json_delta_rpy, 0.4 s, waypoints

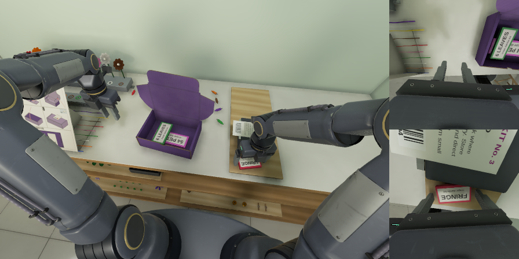R 385 -142 789, 0 0 -100, 28 -96 0, 103. L 429 403 897, 0 0 -100, -9 -100 0, 36. Base. Camera 45 14 1403, 59 10 -80, 17 -98 0

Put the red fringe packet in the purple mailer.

{"right": {"position": {"x": 0.8, "y": -0.1, "z": -4.4}, "rotation": {"roll": 0.1, "pitch": 0.0, "yaw": -0.6}, "grip": 0.85}, "left": {"position": {"x": -0.1, "y": 0.2, "z": -0.1}}, "base": {"forward": 0.2, "left": -0.3, "turn_left": 0.0}}
